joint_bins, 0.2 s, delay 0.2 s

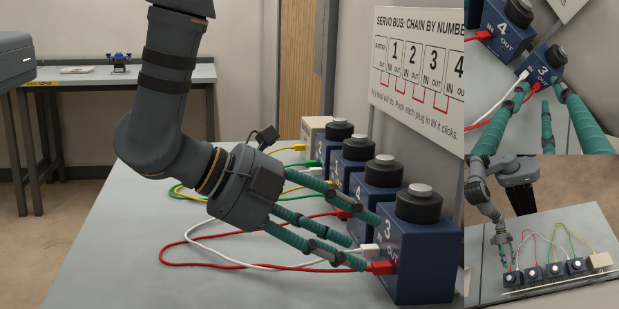R joints 70 -75 81 114 32 -91 118, 637 -121 889, 88 0 -48, 48 0 88, 56. Torso joints 875. Base. Camera 446 -684 1195, 5 95 -31, 100 -5 -1

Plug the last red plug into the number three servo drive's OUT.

116 143 93 152 111 173 112 140 128 128 128 128
